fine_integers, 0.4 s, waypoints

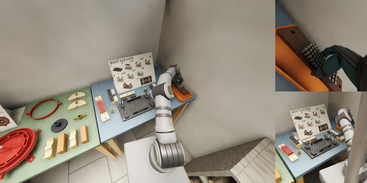R 546 -369 73, -9 -1 -100, 20 -98 -1, 49, tips 14 8 104, 20 70 105, 4 70 105. Base. Camera 17 139 658, 66 -16 -74, -23 -97 0
54596,-36873,7326,-31207,-3226,1364,4889,1373,835,10435,1993,7009,10530,405,6959,10529,0,0,0

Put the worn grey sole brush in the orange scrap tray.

54187,-36893,2834,-31249,-3915,983,3416,1373,3935,9735,1912,5450,10336,449,5362,10195,-11,6,0
